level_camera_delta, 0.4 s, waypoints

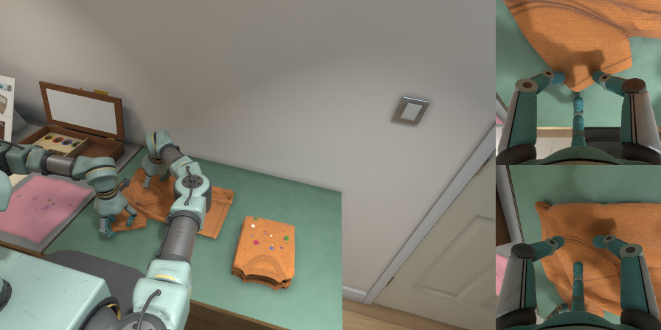R -295 771 815, -27 93 26, 68 37 -63, 51, tips 0 -33 147, 29 17 147, -29 16 147. L -360 798 607, 0 100 0, 96 0 27, 50, tips 0 33 147, 28 -16 147, -29 -17 147. Base. Camera 819, 6 63 77, 100 -10 0

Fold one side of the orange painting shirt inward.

R500500500500500500501t500500500i500500500m500500500 L500506500500500500501t500500500i500500500m500500500 B500500500
